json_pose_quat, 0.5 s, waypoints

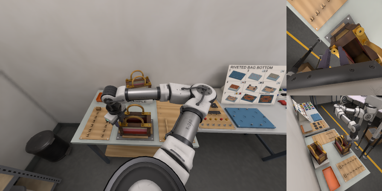R 551 153 147, 0 0 -100, 89 -46 0, 25. Base. Camera 252 3 665, 72 3 -70, 4 -100 0
{"arm": {"position": [0.551, 0.153, 0.147], "rotation": [0.001, 0.854, 0.520, 0.000], "gripper": 0.025}, "base": [0.000, 0.000, 0.000]}

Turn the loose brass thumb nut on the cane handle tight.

{"arm": {"position": [0.551, 0.154, 0.147], "rotation": [0.001, 0.437, 0.899, 0.001]}}
